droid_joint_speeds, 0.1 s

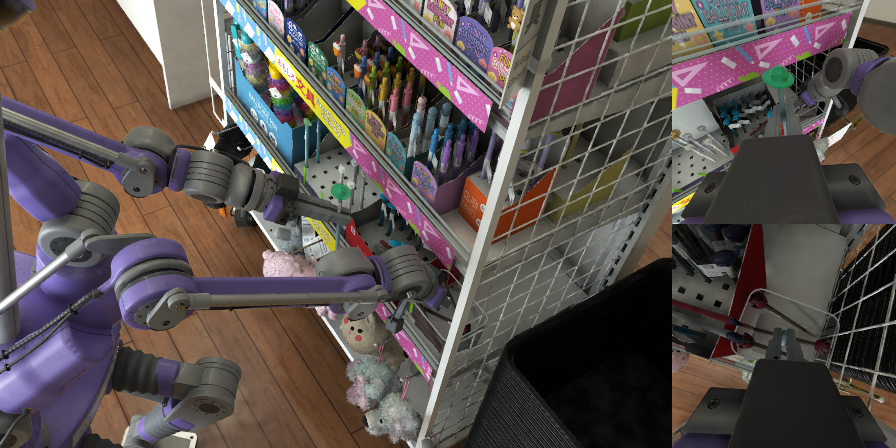R joints -31 39 105 6 46 -31, 591 244 580, 36 43 -83, 81 -58 6, 6. L joints 6 -38 103 -28 12 32, 391 242 779, 89 19 -41, 21 -98 0, 6. Torso joints 23. Camera 475 -586 1723, -7 65 -76, 99 16 4

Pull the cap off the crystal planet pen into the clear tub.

[0.00, 0.21, 0.10, 0.06, -0.01, -0.02, 1.00, 0.00, 0.00, 0.00, 0.01, 0.00, -0.01, 1.00, 0.000]
